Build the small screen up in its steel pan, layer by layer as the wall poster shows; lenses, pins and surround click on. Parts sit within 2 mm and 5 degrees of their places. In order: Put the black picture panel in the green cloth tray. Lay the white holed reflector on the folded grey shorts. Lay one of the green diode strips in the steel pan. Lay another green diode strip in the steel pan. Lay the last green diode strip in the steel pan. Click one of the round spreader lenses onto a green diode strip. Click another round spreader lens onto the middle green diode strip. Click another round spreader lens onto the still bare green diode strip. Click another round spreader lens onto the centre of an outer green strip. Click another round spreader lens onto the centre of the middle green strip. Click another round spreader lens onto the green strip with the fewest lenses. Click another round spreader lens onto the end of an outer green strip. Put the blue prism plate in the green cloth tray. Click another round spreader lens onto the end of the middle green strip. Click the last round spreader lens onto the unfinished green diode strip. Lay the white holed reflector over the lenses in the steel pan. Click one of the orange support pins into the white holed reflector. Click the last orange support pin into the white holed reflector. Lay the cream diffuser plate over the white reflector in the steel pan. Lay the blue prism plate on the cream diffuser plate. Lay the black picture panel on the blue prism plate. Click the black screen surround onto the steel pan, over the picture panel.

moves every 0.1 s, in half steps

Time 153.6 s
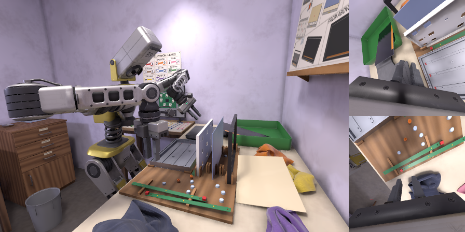C512 R475562379500600500579500439026e410508348 L530553491569572502434564460018e511490557

L505504441508520468500
L504502444508520468500
L504502444508520468500
L502502445508522468500
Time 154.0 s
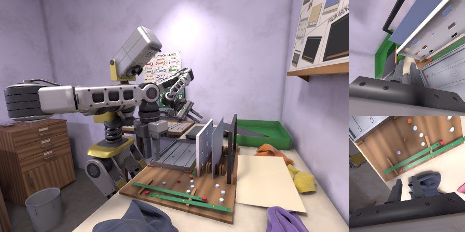C512 R475562379500600500579500439026e410508348 L531554479584554494446580473018e517490539

L500500445508522468500
L498498446508520468500e503504418
L497500447508520468500e496504415
L494498446508520468500
